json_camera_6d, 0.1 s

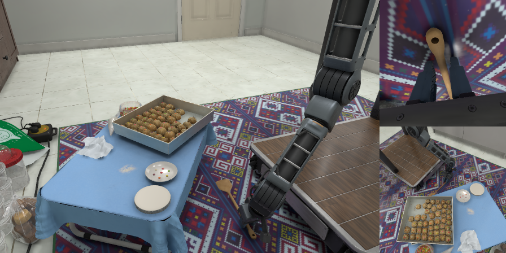R 195 324 945, -11 60 79, -96 13 -23, 25. Camera 769, 0 -87 -49
{"arm": {"position": [0.195, 0.324, 0.945], "rotation": [0.246, 0.789, -0.563, -0.963, 0.135, -0.232], "gripper": 0.025}}

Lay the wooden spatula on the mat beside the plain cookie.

{"arm": {"position": [0.195, 0.324, 0.945], "rotation": [0.246, 0.790, -0.561, -0.963, 0.134, -0.234], "gripper": 0.028}}
